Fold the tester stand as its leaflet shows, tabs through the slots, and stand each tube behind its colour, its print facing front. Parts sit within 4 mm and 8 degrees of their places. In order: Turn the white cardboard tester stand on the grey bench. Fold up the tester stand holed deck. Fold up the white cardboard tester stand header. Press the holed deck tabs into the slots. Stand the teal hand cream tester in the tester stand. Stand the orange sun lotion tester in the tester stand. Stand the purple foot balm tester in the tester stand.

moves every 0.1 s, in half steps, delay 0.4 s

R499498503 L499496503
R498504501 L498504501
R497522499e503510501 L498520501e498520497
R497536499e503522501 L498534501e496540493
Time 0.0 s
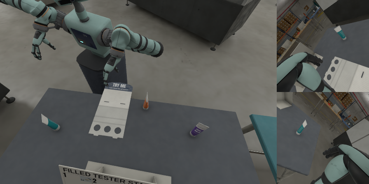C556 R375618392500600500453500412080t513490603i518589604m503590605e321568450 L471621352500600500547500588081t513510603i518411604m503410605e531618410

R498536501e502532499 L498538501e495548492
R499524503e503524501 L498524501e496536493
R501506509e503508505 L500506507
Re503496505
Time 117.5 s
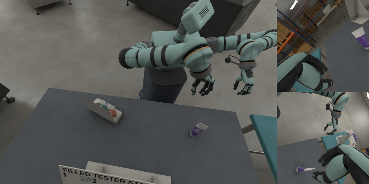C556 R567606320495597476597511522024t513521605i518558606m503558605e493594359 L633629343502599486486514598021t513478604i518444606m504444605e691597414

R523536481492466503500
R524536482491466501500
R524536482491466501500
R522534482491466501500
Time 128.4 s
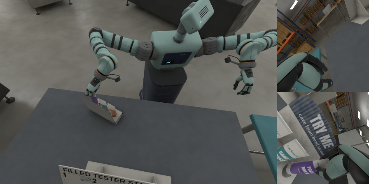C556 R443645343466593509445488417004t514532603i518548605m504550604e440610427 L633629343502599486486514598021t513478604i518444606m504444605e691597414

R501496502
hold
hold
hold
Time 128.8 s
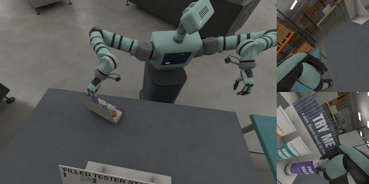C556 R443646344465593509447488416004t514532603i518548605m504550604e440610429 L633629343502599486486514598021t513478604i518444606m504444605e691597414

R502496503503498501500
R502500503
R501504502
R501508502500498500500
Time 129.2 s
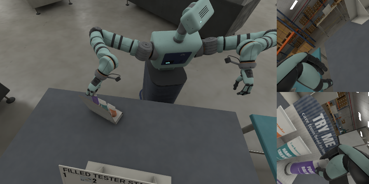C556 R443646344466593509447488416004t514532603i518548605m504550604e440610429 L633629343502599486486514598021t513478604i518444606m504444605e691597414

R501514502
R500518504
R502522506
R504522507
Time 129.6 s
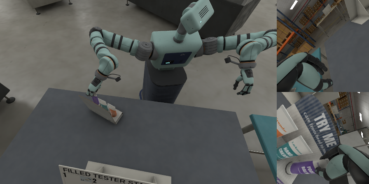C556 R443647344465593509448489415004t514532603i518548605m504550604e440610429 L633629343502599486486514598021t513478604i518444606m504444605e691597414

R503520505
R502514503
R501506502
Rt503510497
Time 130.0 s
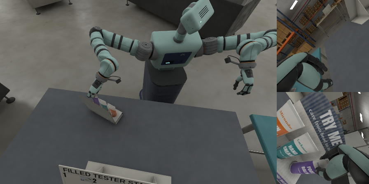C556 R443651344465593509449489415004t514532603i518548605m504550604e440610429 L633629343502599486486514598021t513478604i518444606m504444605e691597414

hold
R499498503
Rt502508498i499493498
Rt500503499i499498499m500499500
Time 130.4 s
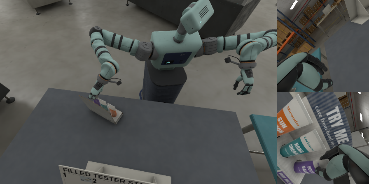C556 R444655345465593509449489415004t514532603i518548605m504549604e440610429 L633629343502599486486514598021t513478604i518444606m504444605e691597414

Rt500499500i500501500m500501500
Ri500501500m500502500
Rt500498500i501502500m500502500
Rt500497500i500502500m500503500
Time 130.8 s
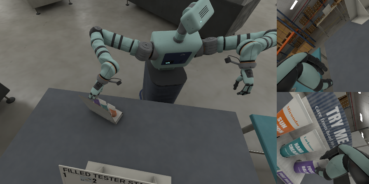C556 R444655345465593509449489415005t514531604i518549605m504549604e440610429 L633629343502599486486514598021t513478604i518444606m504444605e691597414

Rt500495500i500504500m500504500
Rt500496500m500503500
Rt500498500m500501500
hold
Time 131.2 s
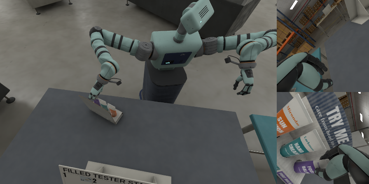C556 R444655345465593509449489415008t514530604i518550605m504551604e440610429 L633629343502599486486514598021t513478604i518444606m504444605e691597414

R501492502
R501470502e498506497
R503446505e499506498
R509432518e500502504
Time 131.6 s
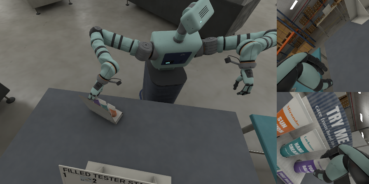C556 R443655345465593509449489415016t514526604i518554605m504554605e440610429 L633629343502599486486514598021t513478604i518444606m504444605e691597414

R516426533t500499500e501500513
R523426544t500498500i500501500m500501500e503498517
R528428551t499498500e503496517
R526426552t499498500m499502500e505492516
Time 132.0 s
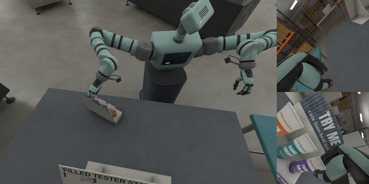C556 R444648345465593509449489415016t514526604i518554605m504554605e440610430 L633629343502599486486514598021t513478604i518444606m504444605e691597414

R526426552i499501500m499501501e506488510
R523434544e507486503
R520446535e506484501
R511470521e503490498
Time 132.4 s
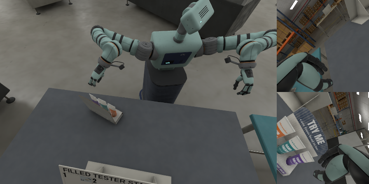C556 R449632355465593509449489415018t513524604i518555605m504555605e441611434 L633629343502599486486514598021t513478604i518444606m504444605e691597414

hold
R499496503
hold
hold
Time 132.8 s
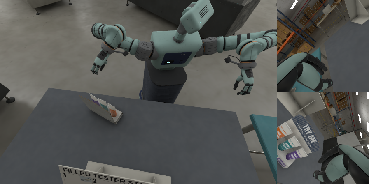C556 R454619363465593509449489415020t513523604i517556605m503556605e442608437 L633629343502599486486514598021t513478604i518444606m504444605e691597414

hold
hold
hold
hold
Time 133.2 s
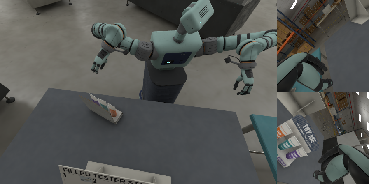C556 R454619364465593509449489415020t513523604i517556605m503556605e442608437 L633629343502599486486514598021t513478604i518444606m504444605e691597414

hold
hold
hold
hold
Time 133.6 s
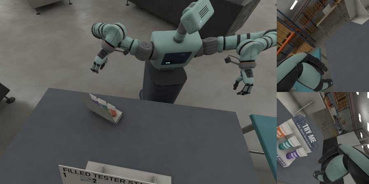C556 R454619364465593509449489415020t513523604i517556605m503556605e442608437 L633629343502599486486514598021t513478604i518444606m504444605e691597414

hold
hold
hold
hold
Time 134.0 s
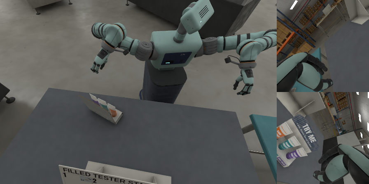C556 R454619364465593509449489415020t513523604i517556605m503556605e442608437 L633629343502599486486514598021t513478604i518444606m504444605e691597414

done
